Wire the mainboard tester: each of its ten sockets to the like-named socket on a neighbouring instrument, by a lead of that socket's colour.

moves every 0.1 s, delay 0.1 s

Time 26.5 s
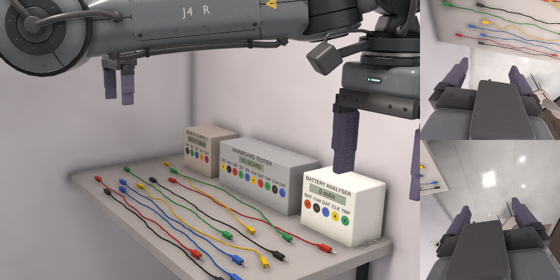C514 R546546382500600500555500417094e457503379 L442554558500600500555500416094e372508501

hold
L500501498
L498504493501502500500
L495508483502504500500
L491513472503506500500e480508482
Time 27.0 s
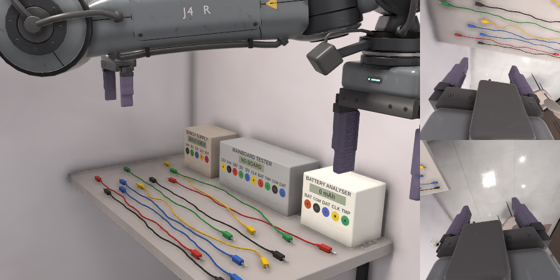C514 R546546382500600500555500417094e457503379 L441556554500600502552501415094e369509499

L489516461503508500500e474509475
L486516451503509499500e469509471
L484514444502509497500e466507468
L482512441501510496500e465504468
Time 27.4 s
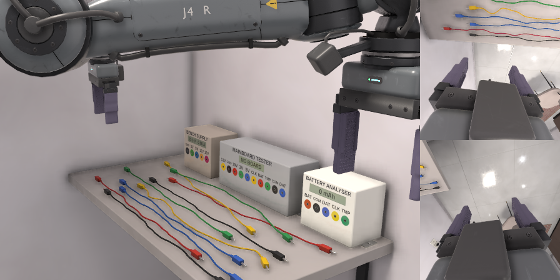C514 R546546382500600500555500417094e457503379 L435563533502600506541505409094e355513487

L483508442499509496500e468501470
L484504447498508497500e472498472
L486501457497506497500e479497478
L490500472498504498500e487497484
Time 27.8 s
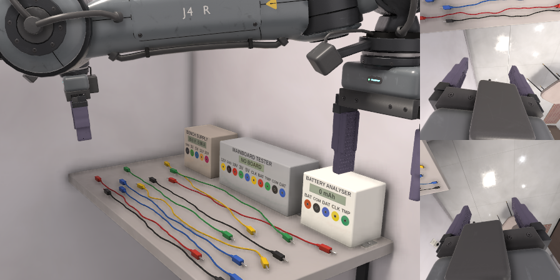C514 R546546382500600500555500417094e457503379 L427565510509600504530501404094e342512476

L496500487499502499500
L499500497
hold
L500500500
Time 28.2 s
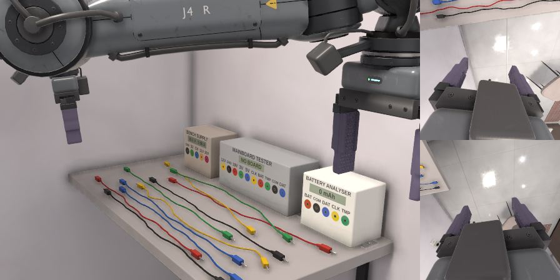C514 R546546382500600500555500417094e457503379 L426565507510599503528500404094e340512474

hold
hold
R497502500499501500500
R493506499497501499500
R488510499496502498500
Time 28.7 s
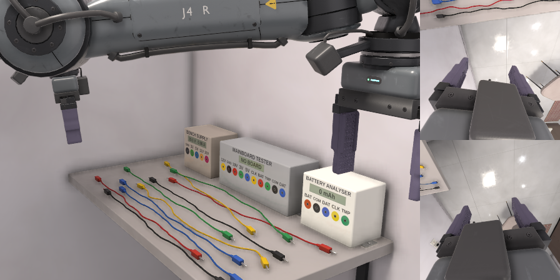C514 R545547382501600498554498416094e455504378 L426565507509600503528500404094e340512474

R483513500495503498500
R478516501494503497500e473511492
R473518503494503496500e467512491
R466520505495504496500e463511487
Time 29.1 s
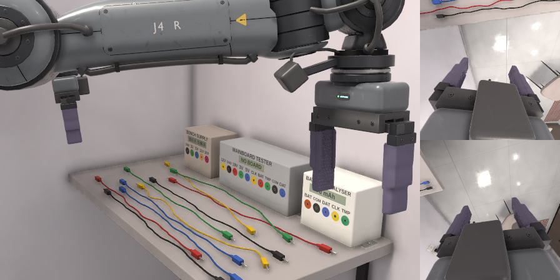C514 R537553382504599490551489414094e443509374 L426565507509600503528500404094e340512474

R461520507496504495500e459509484
R455520510497504495500e455507483
R449518513499504495500e452504482
R445516516502504496500e451500482
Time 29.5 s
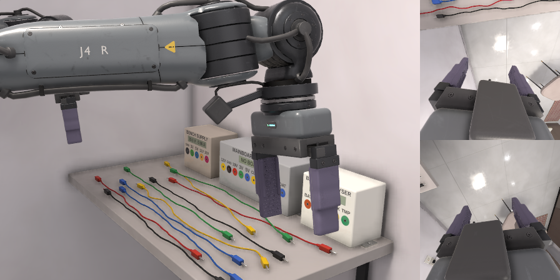C514 R518562386511598484544480412094e424512366 L426565507509600503528500404094e340512474

R441514518504504497500e451497483
R439511518505504498500e452494483
R438506517506504499500e454491484
R439502517507505500500e457488486
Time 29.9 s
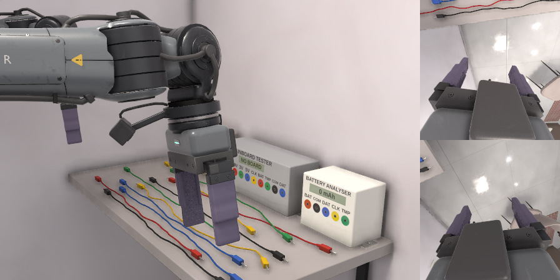C514 R491567394515598488538483409094e402509357 L426565507509600503528500404094e340512474

R442500516507505502500e461486489
R448498514507504503500e466486492
R455496513507504503500e471488494
R464495509505504503500e476490496
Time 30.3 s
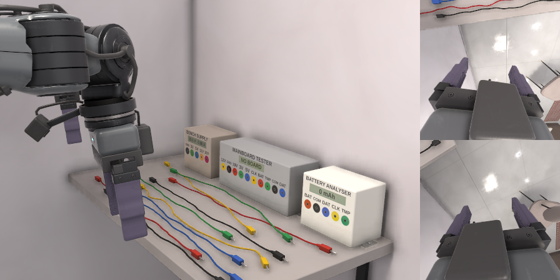C514 R467566401512599498532494405094e388502351 L426565507509600503528500404094e340512474

R474496507504503502500e482492499
R483497505503502502500e488495501
Re494498502
R499500501
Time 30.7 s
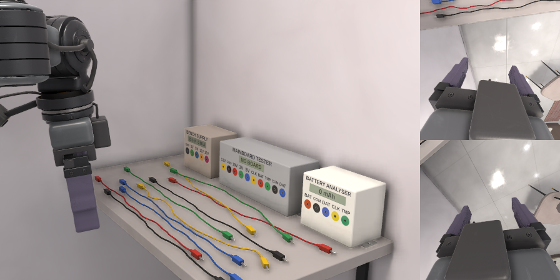C514 R456564404510599503528500404094e382500350 L426565507509600503528500404094e340512474

hold
hold
R500500499
B503500501
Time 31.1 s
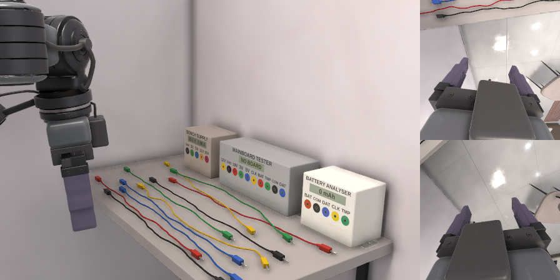C514 R456565404509600503528500404094e382500351 L426565507509600503528500404094e340512474

B511500505
B521501511
B532502516
B541502520
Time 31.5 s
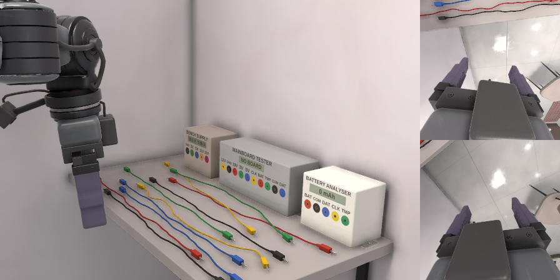C514 R462565409509600503530500405094e391500356 L429565512509600503530500405094e346512478

B549502524
B555502527
B560503529
B564504531
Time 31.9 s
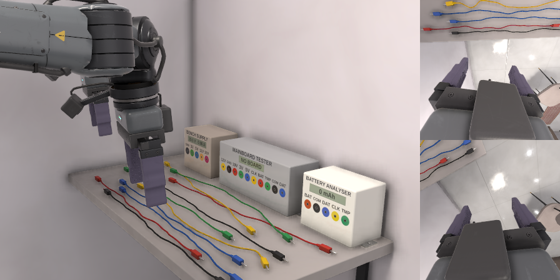C514 R484565433509600504538500408094e416500372 L443565532509599504538500408094e361512490

B565504532
R500500501 B564503531
B562503530
B558503529
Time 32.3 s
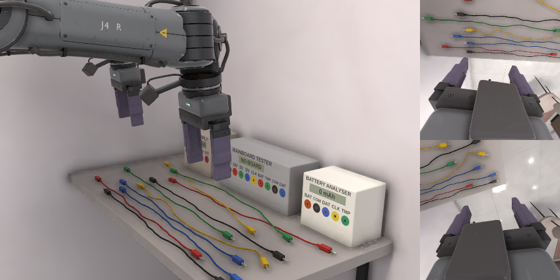C514 R503565458509600505546500411094e444500394 L453565553509599505546500411094e378512506

B553503526
B546503522
B538502518
B529501514
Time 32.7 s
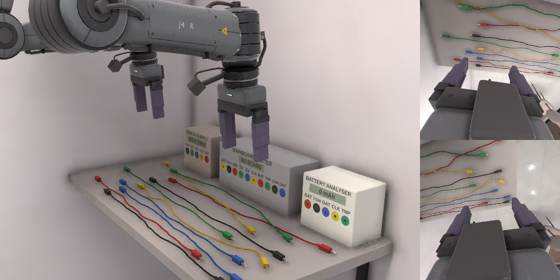C514 R518565482508600505553500415094e463500412 L462565573508599506553500415094e389512519

B518500510
B508500504
hold
hold
